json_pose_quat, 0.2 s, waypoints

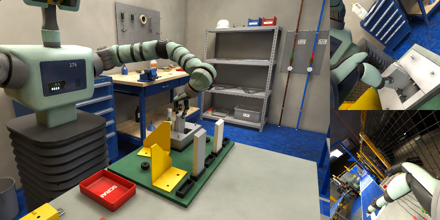R 387 -234 523, 82 57 -8, 57 -82 -2, 81, tips 13 -10 103, 18 89 104, 3 90 105. L 492 243 121, -1 0 -100, 100 0 -1, 2, tips 13 -28 104, 13 -48 105, 6 -38 53. Base. Camera 880 -461 401, -53 80 -30, 83 55 0
{"right": {"position": [0.387, -0.234, 0.523], "rotation": [0.208, -0.702, -0.213, -0.647], "gripper": 0.081, "thumb": [0.013, -0.010, 0.103], "index": [0.018, 0.089, 0.104], "middle": [0.003, 0.090, 0.105]}, "left": {"position": [0.492, 0.243, 0.121], "rotation": [0.001, -0.709, -0.705, 0.005], "gripper": 0.002, "thumb": [0.013, -0.028, 0.104], "index": [0.013, -0.048, 0.105], "middle": [0.006, -0.038, 0.053]}, "base": [0.000, 0.000, 0.000]}

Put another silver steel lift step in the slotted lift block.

{"right": {"rotation": [0.207, -0.702, -0.213, -0.648]}, "left": {"position": [0.491, 0.243, 0.119], "rotation": [0.001, -0.709, -0.705, 0.004], "gripper": 0.000, "thumb": [0.017, -0.057, 0.089], "index": [0.020, -0.020, 0.088]}, "base": [0.000, -0.001, 0.000]}
